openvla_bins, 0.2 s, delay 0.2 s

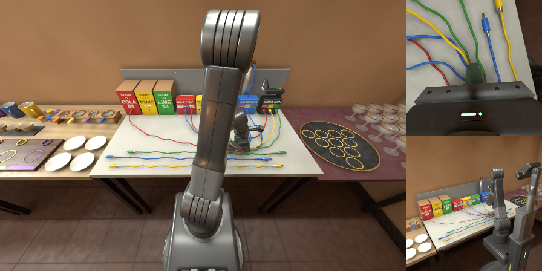R 243 78 734, 42 68 60, -19 71 -68, 0. Base. Head 0 46. Camera 600, 0 -70 -72

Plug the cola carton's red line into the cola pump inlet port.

128 128 128 128 128 128 67 128 128 128 128 128
